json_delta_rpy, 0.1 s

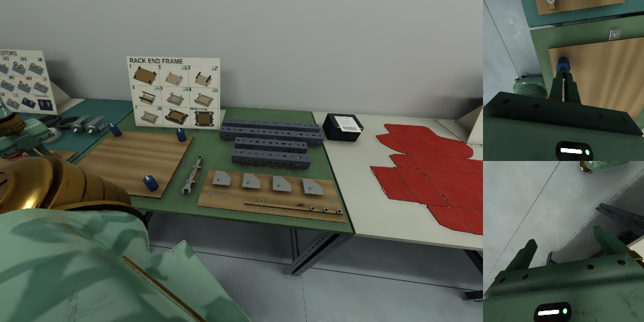R 341 -457 207, 0 -1 -100, 0 100 -1, 110. L 35 723 89, 0 0 -100, 96 27 1, 6. Base. Head 42 46. Camera 179 54 449, 51 47 -72, 67 -74 0

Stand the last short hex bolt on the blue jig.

{"left": {"position": {"x": -0.2, "y": 0.1, "z": -4.2}, "grip": 0.00}}
